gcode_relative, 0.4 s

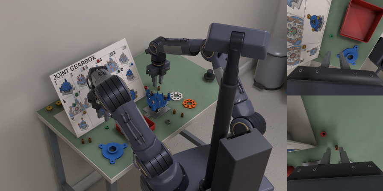R 586 -53 46, 0 0 -100, 27 -96 0, 27. L 394 289 117, 0 0 -100, -83 -56 0, 27. Base. Camera -775 595 1282, 69 -29 -66, -39 -92 0

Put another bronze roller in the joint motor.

T1 G91 G1 X0.4 Y0.4 Z-0.4
T2 G91 G1 X-10.5 Y59.9 Z-52.8 A-0.2 B-0.1 C1.8 S26.6
